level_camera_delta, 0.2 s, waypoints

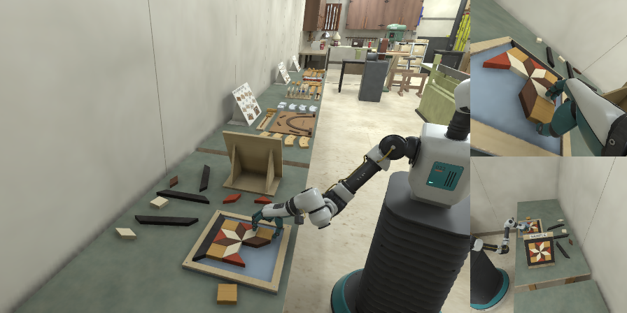R 122 705 825, -22 97 6, -92 -23 33, 62, tips 15 8 124, 24 85 126, 6 85 125, -10 41 65, -22 40 58. Base. Camera 745, 1 43 90, 100 -1 0

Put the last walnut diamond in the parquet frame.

R500492500500500500499t500500500i500499500m500500500r500500500l500500501 B500500500
